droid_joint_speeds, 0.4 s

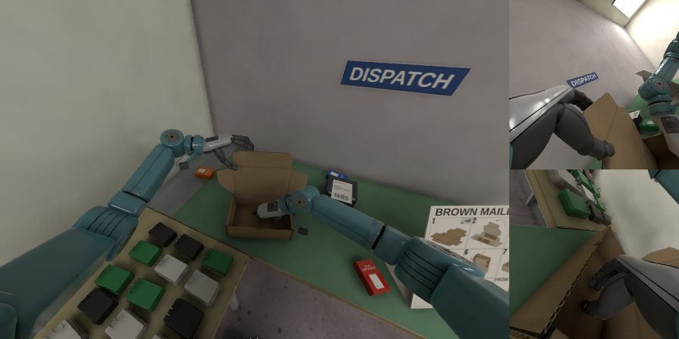R joints 59 16 -73 71 72 -45 -53, 526 13 18, 28 2 -96, -2 100 1, 29, tips 15 26 124, 20 68 124, 4 72 125. L joints 54 23 -22 65 105 -68 -58, 601 113 248, 9 -68 -73, -35 66 -66, 70, tips 15 -4 125, 21 -89 126, 4 -89 125. Torso joints 318. Base. Camera 146 11 602, 75 10 -65, 13 -99 0

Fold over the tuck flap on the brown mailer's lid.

[0.00, 0.00, 0.00, -0.01, 0.01, 0.00, -0.01, 0.65, 0.000, 0.000, 0.000, 0.000, 0.000, 0.000, 0.000, 0.000, 0.000, 0.12, -0.15, 0.09, -0.44, 0.21, -0.63, -1.27, 0.27, 0.000, 0.000, 0.000, 0.000, 0.000, 0.000, 0.000, 0.000, 0.000, 0.000, 0.000, 0.000, 0.000]
